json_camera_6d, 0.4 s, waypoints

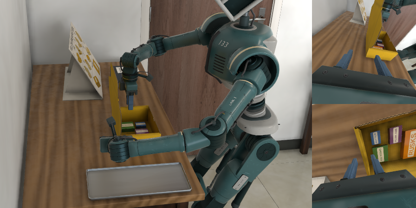R -115 2 1932, -4 88 47, 20 46 -86, 40. L -149 125 1584, -17 -10 98, 99 -3 17, 65. Base. Camera 976, 4 -89 -46
{"right": {"position": [-0.115, 0.002, 1.932], "rotation": [0.978, -0.062, 0.199, 0.204, 0.464, -0.862], "gripper": 0.040}, "left": {"position": [-0.149, 0.125, 1.584], "rotation": [-0.013, -0.995, -0.099, 0.986, -0.029, 0.165], "gripper": 0.065}, "base": [0.000, 0.000, 0.000]}

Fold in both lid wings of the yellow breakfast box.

{"right": {"position": [-0.116, 0.037, 1.949], "rotation": [0.978, -0.059, 0.201, 0.205, 0.459, -0.864], "gripper": 0.040}, "left": {"position": [-0.194, 0.112, 1.603], "rotation": [-0.045, -0.990, -0.132, 0.979, -0.070, 0.192], "gripper": 0.065}, "base": [0.000, 0.000, 0.000]}
